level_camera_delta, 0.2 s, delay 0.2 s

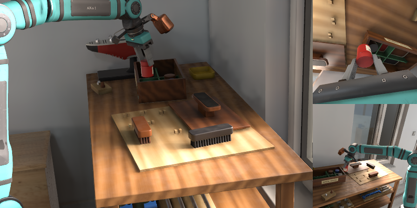R -72 500 1940, 24 96 17, -61 1 79, 46. Base. Camera 1472, -2 33 94, 100 7 0

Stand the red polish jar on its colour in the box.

R497510613501491499492 B500500500
